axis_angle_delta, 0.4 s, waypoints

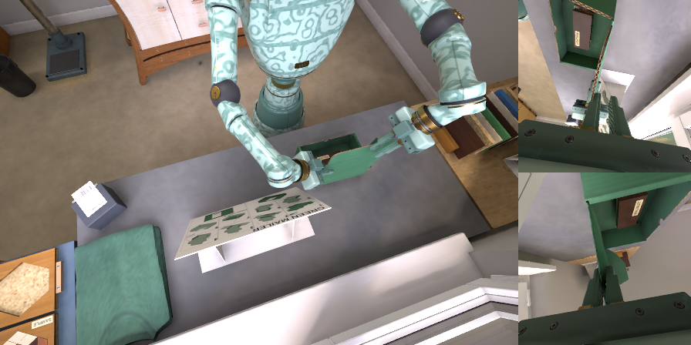R 577 -68 171, 1 85 -52, -100 0 -1, 7. L 598 38 288, 0 -50 -86, 100 -2 0, 14. Base. Camera 788 -371 872, -35 11 -93, 29 96 0

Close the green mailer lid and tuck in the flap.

right position: 0.0 0.0 -0.1; rotation: -0.36 0.28 -0.89 0.3; gripper: 0.0
left position: -3.0 0.1 -2.5; rotation: -0.18 0.22 -0.96 0.7; gripper: 4.0
base: 0.0 0.0 0.0
